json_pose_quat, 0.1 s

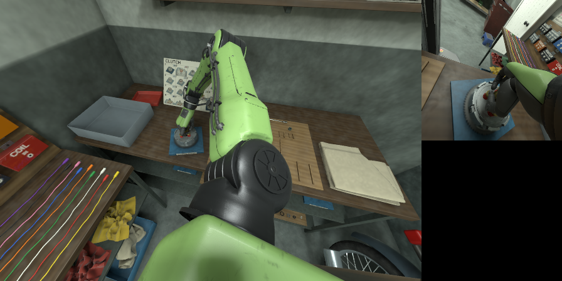R 392 -473 96, 1 -3 -100, 20 98 -3, 5, tips 18 33 105, 19 61 108, 6 44 71, -10 41 62. Base. Head -66 52. Camera 80 -69 663, 25 -56 -79, -91 -41 0
{"arm": {"position": [0.392, -0.473, 0.096], "rotation": [0.006, 0.099, 0.995, -0.017], "gripper": 0.005, "thumb": [0.018, 0.033, 0.105], "index": [0.019, 0.061, 0.108], "middle": [0.006, 0.044, 0.071], "ring": [-0.010, 0.041, 0.062]}, "base": [0.000, 0.000, 0.000], "head": [-1.153, 0.909]}

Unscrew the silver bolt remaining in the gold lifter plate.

{"arm": {"position": [0.393, -0.473, 0.096], "rotation": [0.006, 0.098, 0.995, -0.015], "gripper": 0.000, "thumb": [0.019, 0.037, 0.104], "index": [0.019, 0.055, 0.107], "middle": [0.006, 0.044, 0.070]}}
